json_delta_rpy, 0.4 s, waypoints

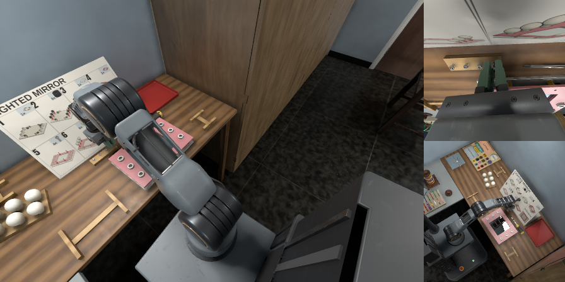R 602 -36 821, -1 0 -100, 10 -100 0, 8. Base. Head -55 53. Camera -17 106 1454, 35 -50 -80, -82 -57 0

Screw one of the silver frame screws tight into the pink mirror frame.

{"arm": {"position": {"x": -8.2, "y": -5.7, "z": 20.0}, "rotation": {"roll": 0.2, "pitch": -0.4, "yaw": 23.3}, "grip": 0.00}, "head": {"pan": 0.1, "tilt": 0.0}}
